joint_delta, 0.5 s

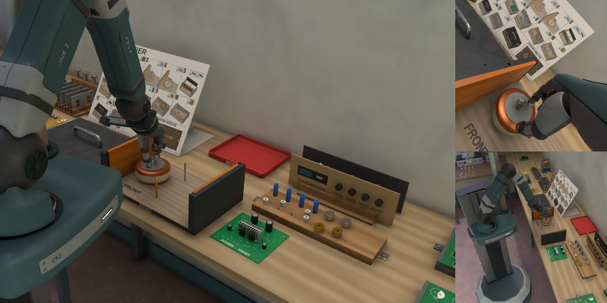R joints -93 34 125 -16 0, 18 496 89, 0 1 -100, -5 100 1, 22, tips 15 23 125, 16 77 126, 6 44 74. Torso joints 649. Base. Camera 597 -460 722, -31 82 -48, 92 38 5

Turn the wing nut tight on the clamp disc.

R492488507504502495t500500500i499489498m500500499 B500500500
